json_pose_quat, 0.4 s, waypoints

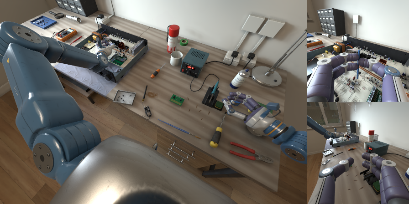R 519 -82 179, 41 90 -17, 91 -42 0, 19, tips 0 -18 145, 12 17 147, -12 18 147. L 613 679 112, 80 58 -16, 59 -81 0, 0, tips 0 10 130, 12 -6 130, -12 -6 130. Camera 135 36 607, 44 27 -86, 52 -86 -1
{"right": {"position": [0.519, -0.082, 0.179], "rotation": [0.348, -0.645, -0.413, -0.541], "gripper": 0.019, "thumb": [0.000, -0.018, 0.145], "index": [0.012, 0.017, 0.147], "middle": [-0.012, 0.018, 0.147]}, "left": {"position": [0.613, 0.679, 0.112], "rotation": [0.200, -0.724, -0.236, -0.617], "gripper": 0.000, "thumb": [0.000, 0.010, 0.130], "index": [0.012, -0.006, 0.130], "middle": [-0.012, -0.006, 0.130]}}

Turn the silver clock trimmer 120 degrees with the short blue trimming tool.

{"right": {"rotation": [0.349, -0.644, -0.413, -0.541], "thumb": [0.000, -0.019, 0.145], "index": [0.012, 0.018, 0.146], "middle": [-0.012, 0.018, 0.146]}, "left": {"position": [0.614, 0.678, 0.109], "rotation": [0.199, -0.724, -0.237, -0.616], "thumb": [0.000, -0.001, 0.123], "index": [0.012, 0.003, 0.125], "middle": [-0.012, 0.002, 0.124]}}
